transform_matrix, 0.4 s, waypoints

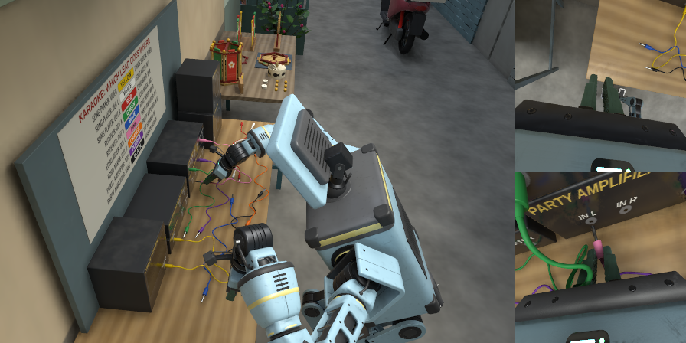R 618 -402 831, 64 -3 -76, -6 -100 -1, 13. L 406 326 1058, 23 0 -97, 1 -100 0, 12. Base. Camera 312 960 1934, 5 -80 -60, -99 -10 4
right matrix: 0.762 -0.062 0.644 0.618 -0.052 -0.998 -0.034 -0.402 0.645 -0.008 -0.764 0.831; gripper: 0.013
left matrix: 0.972 0.005 0.235 0.406 0.005 -1.000 0.001 0.326 0.235 0.000 -0.972 1.058; gripper: 0.012
base: 0.000 0.000 0.000

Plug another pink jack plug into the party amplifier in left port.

right matrix: 0.762 -0.064 0.644 0.621 -0.054 -0.998 -0.035 -0.402 0.645 -0.009 -0.764 0.832; gripper: 0.000
base: 0.000 0.000 0.001
